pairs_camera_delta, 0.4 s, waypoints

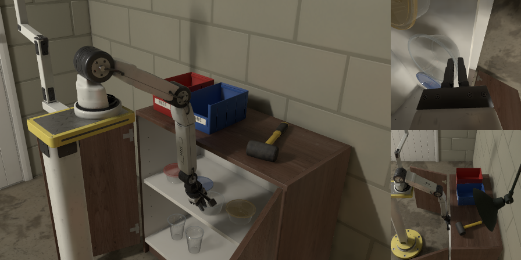R 31 313 1630, 31 72 62, -60 65 -46, 8. Camera 1477, 1 -90 -43

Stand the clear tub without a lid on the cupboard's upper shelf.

position x=+1 y=+4 z=+3 grip=-2
